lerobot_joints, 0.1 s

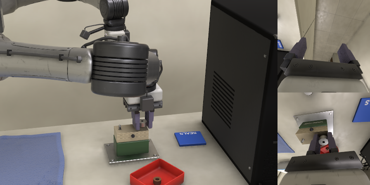R joints 96 38 -112 113 87 -72 161, 467 -153 93, 0 0 -100, 100 5 0, 24. L joints 90 45 -92 118 89 -88 73, 450 175 161, 0 0 -100, 0 100 0, 94. Torso joints 390. Camera 223 -1149 650, 21 89 -42, 97 -22 1
{"right_j1.pos": 96.0, "right_j2.pos": 37.9, "right_j3.pos": -111.6, "right_j4.pos": 112.7, "right_j5.pos": 87.4, "right_j6.pos": -71.7, "right_j7.pos": 161.2, "right_grip.pos": 26, "left_j1.pos": 90.0, "left_j2.pos": 45.1, "left_j3.pos": -92.3, "left_j4.pos": 118.4, "left_j5.pos": 88.8, "left_j6.pos": -87.8, "left_j7.pos": 73.4, "left_grip.pos": 100, "t1.pos": 389.7}

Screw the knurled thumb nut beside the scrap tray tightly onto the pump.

{"right_j1.pos": 96.0, "right_j2.pos": 37.9, "right_j3.pos": -111.4, "right_j4.pos": 113.0, "right_j5.pos": 87.4, "right_j6.pos": -71.9, "right_j7.pos": 156.0, "right_grip.pos": 36, "left_j1.pos": 89.9, "left_j2.pos": 45.2, "left_j3.pos": -92.4, "left_j4.pos": 118.5, "left_j5.pos": 88.7, "left_j6.pos": -87.8, "left_j7.pos": 73.4, "left_grip.pos": 100, "t1.pos": 389.8}
